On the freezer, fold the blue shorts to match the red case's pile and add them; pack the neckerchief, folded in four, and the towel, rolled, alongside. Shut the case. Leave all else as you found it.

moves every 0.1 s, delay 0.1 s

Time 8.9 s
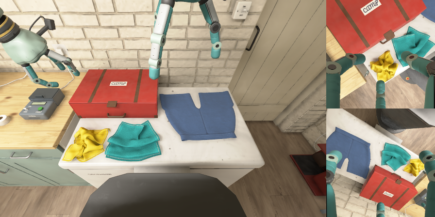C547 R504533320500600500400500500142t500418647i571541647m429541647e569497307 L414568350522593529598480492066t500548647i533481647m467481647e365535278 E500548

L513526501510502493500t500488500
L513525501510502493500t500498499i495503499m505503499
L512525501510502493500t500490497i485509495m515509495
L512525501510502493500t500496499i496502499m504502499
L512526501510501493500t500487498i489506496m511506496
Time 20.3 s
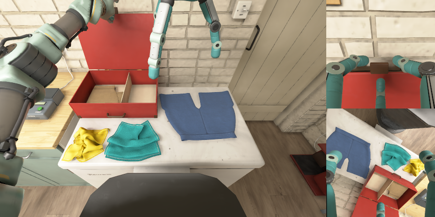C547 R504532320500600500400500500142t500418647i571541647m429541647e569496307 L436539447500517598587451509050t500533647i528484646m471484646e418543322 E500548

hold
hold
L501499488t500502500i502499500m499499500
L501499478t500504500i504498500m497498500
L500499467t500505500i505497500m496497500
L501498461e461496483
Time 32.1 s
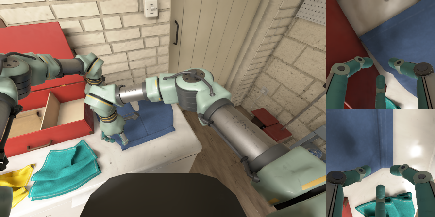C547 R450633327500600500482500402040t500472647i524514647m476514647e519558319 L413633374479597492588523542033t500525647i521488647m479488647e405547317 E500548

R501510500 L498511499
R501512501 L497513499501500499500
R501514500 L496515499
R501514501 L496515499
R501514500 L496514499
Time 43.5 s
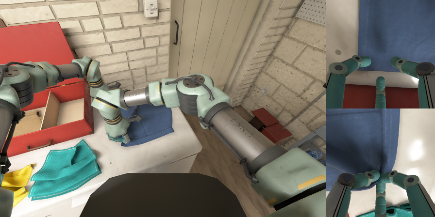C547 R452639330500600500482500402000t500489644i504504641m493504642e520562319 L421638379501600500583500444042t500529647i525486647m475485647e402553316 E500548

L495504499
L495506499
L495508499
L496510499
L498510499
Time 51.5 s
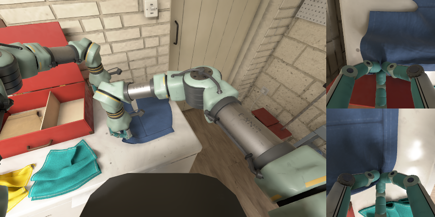C547 R455632331499600500483499401000t500489644i504504641m493504642e524557321 L426619384497600508583507444003t500511644i508496643m492496643e403542315 E500548

R510492503499498502500 L518478508
R509493502499498502500 L518480508503500501500
R508494502 L516483507503500501500
R506495502500499502500 L513487505
L508491503
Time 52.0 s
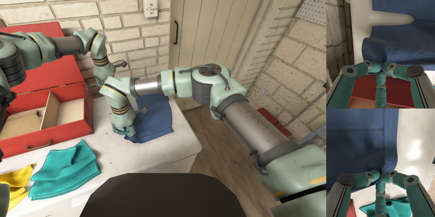C547 R458630333496600498486498401000t500489644i504504641m493504642e528556323 L432612388496599512582510444003t500511644i508496643m492496643e407537317 E500548

R503498500m523487482
hold
hold
Rt500521487
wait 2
B501497500
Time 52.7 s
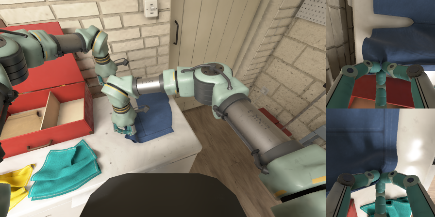C547 R459629334495600498486498401000t500489644i504504641m493503642e530556323 L434610389495599513582511444003t500511644i508496643m492496643e409536317 E500548

B505487500
L502498499 B510473500
B515459500
B518450500
B520444500
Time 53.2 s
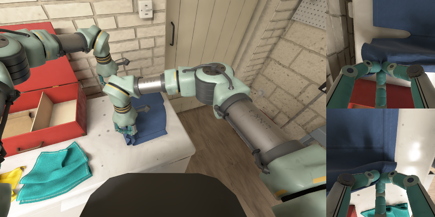C547 R461630334496600499486498401000t500489644i504504641m493503642e531556323 L436610389496599513582511444003t500511644i508496643m492496643e410536318 E500548

B520444500
B519449501
B516458501
B511469500
B506483500
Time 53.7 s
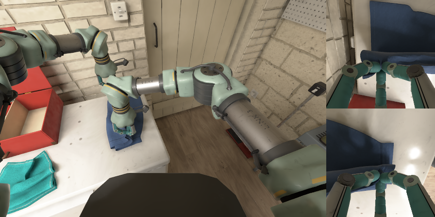C548 R458629333495600498486498401000t500489644i504504641m493503642e526556322 L433610388495599512582511444003t500511644i508496643m492496643e405536316 E500548

hold
hold
hold
hold
hold
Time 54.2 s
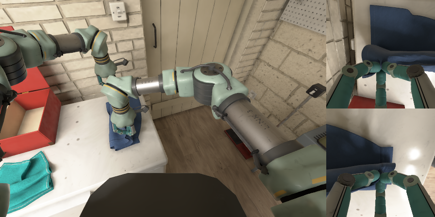C547 R459629334495600499486498401000t500489644i504504641m493503642e531556324 L434610389496599513582511444003t500511644i508496643m492496643e409536318 E500548

hold
hold
hold
hold
L500498498
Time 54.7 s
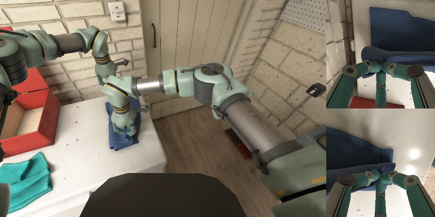C547 R459629334495600498486498401000t500489644i504504641m493503642e529556323 L433610388495599513582511444003t500511644i508496643m492496643e408536317 E500548

hold
hold
R503499500500500501500 L506500500
R504500500 L509502502
R504501500499499502500 L513506505501500501500
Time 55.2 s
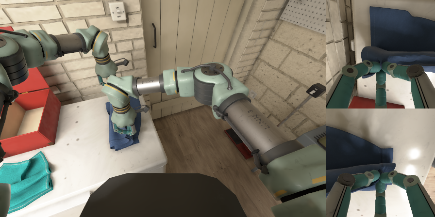C547 R459630334495600498486498401000t500489644i504504641m493503642e530556323 L434611389495599513582511444003t500511644i508496643m492496643e409536317 E500548

R504502501499499503500 L515509507502500501500
R505503501499499503500 L518512509503500501500
R506504501499499504500 L519513509
R506505501499499504500 L520513509503500501500
R506506501499499504500 L519514509503500501500
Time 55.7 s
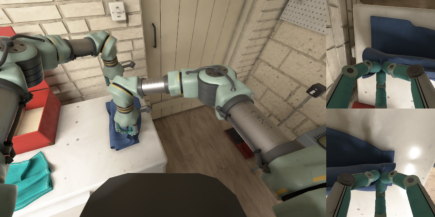C547 R460631335491600497487496401000t500489644i504504641m493503642e533558324 L440615392495599515582513444003t500511644i508496643m492496643e414540320 E500548

R505506501499499504500 L519515509503500501500
R505506501499499504500 L517516509503499501500
R505506501498499504500 L517517508503500501500
R505506501 L516517507
R505506501499499503500 L515518507502500500500
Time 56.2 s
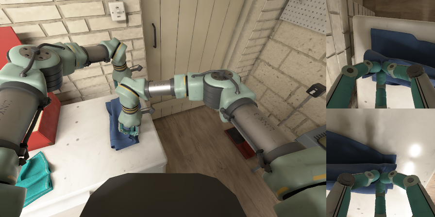C547 R462634336486599495489493401000t500489644i504504641m493503642e537561324 L447623397493598518582516445002t500511644i508497643m492496643e422545323 E500548

R505507500m524487481 L515518507
R505508499 L514519506
R504508499 L514519506
R504508499 L513520506
R504508500 L512521506
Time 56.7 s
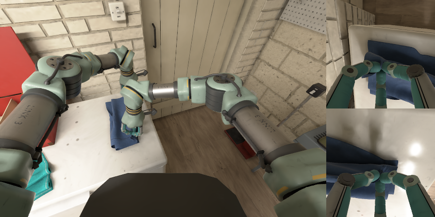C547 R463637337484598494490493401000t500489644i504504641m493503643e540564324 L453631400493598519582516445002t500511644i508497643m492497643e431553325 E500548

R504509499 L511521505
R504509499i481487484 L509520504
R503508498 L508516503
R503506498i481487483 L506512501
L503507500
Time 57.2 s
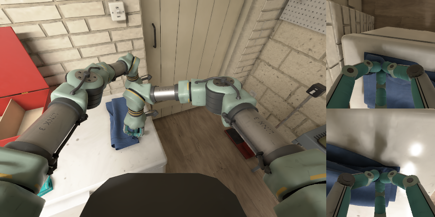C547 R464641338484598495490493401000t500489645i503504641m493502643e540567324 L457640402494598519582516445002t500511644i508497643m492497643e442563325 E500548

L501502498
Lt500480488
hold
hold
hold
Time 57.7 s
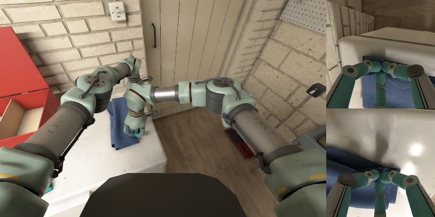C547 R465642339484598495490493401000t500489645i503504641m493502643e541567324 L458642403493598519582516445002t500511644i508497643m492497643e447566324 E500548

hold
hold
hold
Li475513480m524513481
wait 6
Li475513479
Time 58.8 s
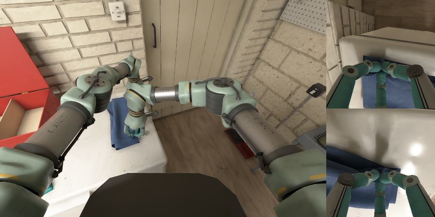C547 R465642339484598495489493401000t500489645i503504641m493502643e541567324 L458642403493598519582516445002t500511644i508497644m492497643e447566324 E500548

Lm525513481
hold
hold
hold
Lt500480488
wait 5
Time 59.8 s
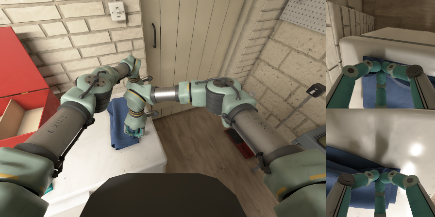C547 R465642339484598495490493401000t500489645i503504641m493502643e541567324 L458642403493598519582516445002t500510644i508497644m493497642e447566324 E500548

Rt500520488i483488485m522489483 Lt500483489i477512481m522511483
Rt500506495i496496496m508497494 Lt500496496i491504492m509504494
Rt500489501i514506504m489508502 Lt500512501i509493500m490493502
Rt500482502i522511505m481513504 Lt500519503i518488503m482488504
Rt500481503i525513506m479514505 Lt500520503i520486503m479486505
Rt500489502i515508503m486508503 Lt500511502i513492503m486491503
R501498499t500497500i506503501m495503501 Li505497501m495496501
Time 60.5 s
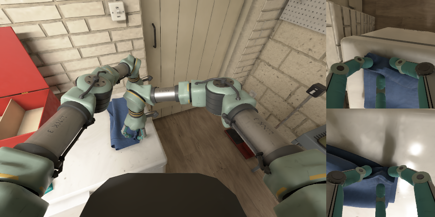C547 R464642338484598494490492401040t500471647i524514646m476514646e541568324 L458642404493598519582516445040t500529646i524486646m476487646e447566324 E500548

Lm499499500
Ri499500500
L500497495
hold
R501498499 L500496494
R501497499
L500496494
R500496498 L500496494
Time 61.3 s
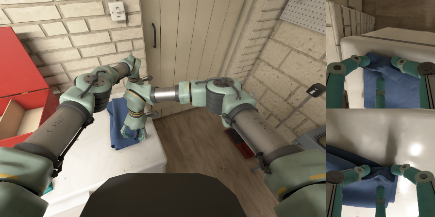C547 R464642338484598494490492401044t500470646i526515647m473515647e541567324 L458641403493598519582516445045t500531647i526485647m474485646e446565324 E500548

L500495494
R500496499 L500495494
R501496499 L500495494
R501493499 L500492494
R502487498 L500484493
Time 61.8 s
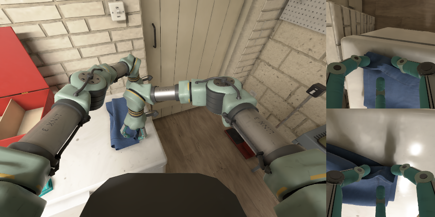C547 R464641338484598494490492401044t500470646i526515647m473515647e541567324 L458640403493598519582516446045t500531647i526485647m474485646e444564325 E500548

R503479498 L498475492
R506471498 L496466489
R508467498 L494462486500496500500
R511467498500502498500 L491461482500490498500
R515469498500503497500 L489463478499485497500t500501500i501500500m499500500
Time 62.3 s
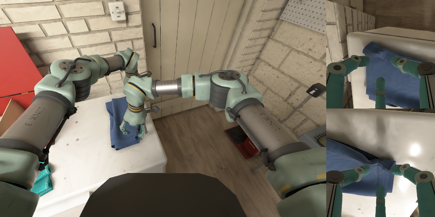C547 R466633338483598495490493401044t500470646i526515647m473515647e543561325 L457631400493598520583517446045t500531647i526485647m474485646e435554325 E500548

R519471498501505497500 L485465474499482496500
R522472498501505497500 L482468471499481496500
R526473498501505496500 L480470469499480496500i501499500
R529474497500505496500 L479473467498480496500t500501500m499499500
R533475498501505496500 L478476466498480496500
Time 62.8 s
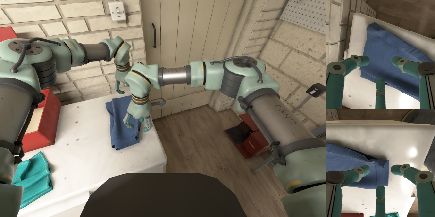C547 R473621338487599496484494402044t500470646i526515647m473515647e549552326 L450618391494598518594512467047t500531647i527485647m473484646e419541322 E500548

R537477497500505496500 L478479466498480496500t500501500i501499500m499499500
R541479498501505496500 L478483467499480496500t500501500
R545481497500505496500 L480486468499480496500t500501500m499500500
R548483497501505497500 L481489470498480497500
R551484497501505497500 L483490471498480497500m499500500
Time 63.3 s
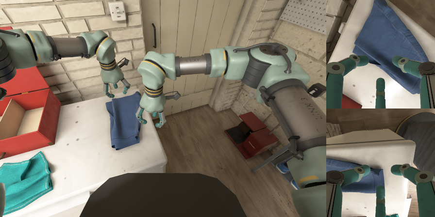C547 R488612337493600498476496403044t500470646i526515647m473515647e561544326 L441610378495599514600506495050t500533647i528483647m472484646e403533314 E500548

R555486497501505496500 L483492472497480498500
R557489497500505496500 L484493472498479498500t500501500i501500500m499499500
R557491497500505496500 L483493473497479498500
R553494497500505497500 L484494473498480498500t500501500
R545496498501504497500 L483493473498480498500
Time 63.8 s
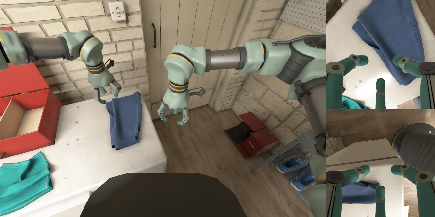C547 R510607337497600499469499405044t500470646i526515647m474515647e580538321 L434607366495599510597502524051t500534647i529483647m471483647e393531308 E500548

R533498498 L484494473498480498500t500501500i501499500
R519498498 L484495474497480498500
L484495474497480498500m499500500
L484496475498480497500
L484496474498480497500t500501500i501500500m499499500
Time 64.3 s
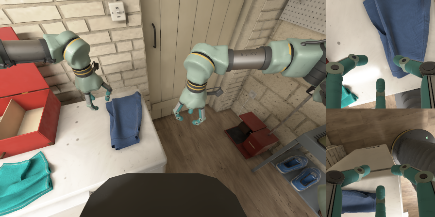C547 R523606337500600500466500406044t500470646i526515647m474515647e590537317 L427605356496600505586501551053t500535647i530483647m470483647e384530301 E500548

L485496474498480498500
L486496475498480498500
L487497477498481498500
L489498479498483498500
L491498483498486499500
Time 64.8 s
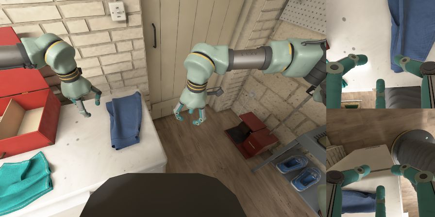C547 R523606337500600500466500406044t500470646i526515647m474515647e590537317 L421604346499600502568499573055t500536647i531483647m469482647e376531292 E500548

L493498488499490499500
L497498492
L499499496
R501499499
hold
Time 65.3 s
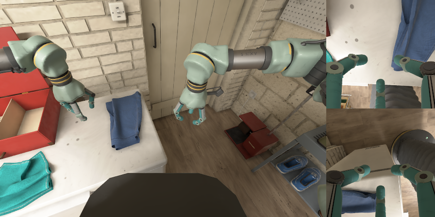C547 R523606337500600500466500406044t500470646i526515647m474515647e590537317 L418604341500600501558499582055t500536647i531483647m469482647e372532288 E500548

hold
hold
hold
R502498498
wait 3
L509500497
L517503494501501501500t500501500i501499500m499500500
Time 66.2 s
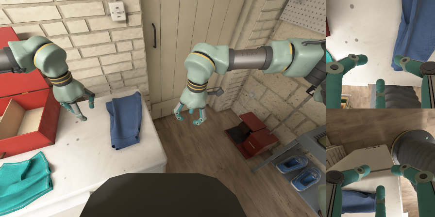C547 R523606337500600500466500406044t500470646i526515647m474515647e590537317 L418604341500600501558499582055t500536647i531483647m469482647e372532288 E500548

L529506490
L536510486502502501500
L541514485502502501500
L543518484503503501500m499499500
L542521485503503501500
